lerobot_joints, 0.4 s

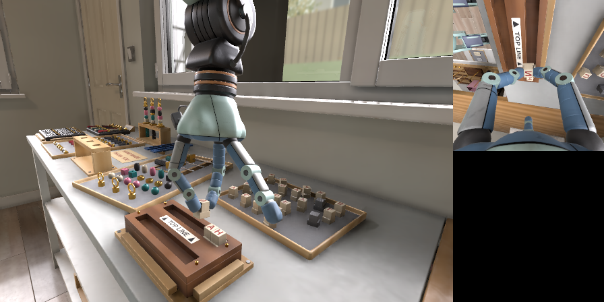R joints 5 22 112 -7 45 32, 386 -58 846, -16 -8 -98, 85 -52 -10, 81, tips 0 -16 147, 14 8 147, -97 56 127. Torso joints 212. Base. Camera 183 -297 1003, 69 68 -25, 71 -71 2
{"j1.pos": 4.7, "j2.pos": 22.3, "j3.pos": 111.9, "j4.pos": -6.6, "j5.pos": 44.8, "j6.pos": 31.6, "grip.pos": 57, "thumb_x.pos": 0.0, "thumb_y.pos": -16.2, "thumb_z.pos": 146.6, "index_x.pos": 14.4, "index_y.pos": 7.6, "index_z.pos": 146.7, "middle_x.pos": -97.5, "middle_y.pos": 56.0, "middle_z.pos": 126.9, "t1.pos": 212.2, "forward.pos": 0.0, "left.pos": 0.0, "turn_left.pos": 0.0}

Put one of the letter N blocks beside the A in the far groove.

{"j1.pos": 4.8, "j2.pos": 23.7, "j3.pos": 112.7, "j4.pos": -7.4, "j5.pos": 42.0, "j6.pos": 34.0, "grip.pos": 54, "thumb_x.pos": 0.0, "thumb_y.pos": -13.3, "thumb_z.pos": 145.8, "index_x.pos": 12.3, "index_y.pos": 4.6, "index_z.pos": 145.3, "middle_x.pos": -97.8, "middle_y.pos": 55.7, "middle_z.pos": 126.3, "t1.pos": 212.1, "forward.pos": 0.0, "left.pos": 0.0, "turn_left.pos": 0.0}
